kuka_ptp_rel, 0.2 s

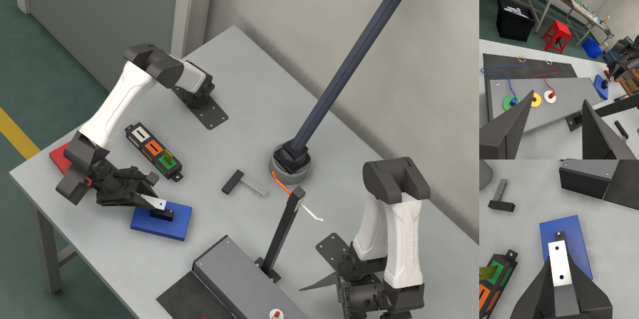R joints 14 37 82 79 57 61, 357 -95 72, -39 46 -79, 78 62 -2, 25. L joints -63 -18 152 69 26 89, 265 322 128, 72 -56 -40, -43 -82 39, 75. Camera 926 544 1709, -42 -32 -85, -76 64 14

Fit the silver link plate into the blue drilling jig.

R: PTP_REL {A1 -0.18, A2 0.28, A3 -0.04, A4 0.47, A5 -1.48, A6 -1.24}
R: GRIP(23.2)
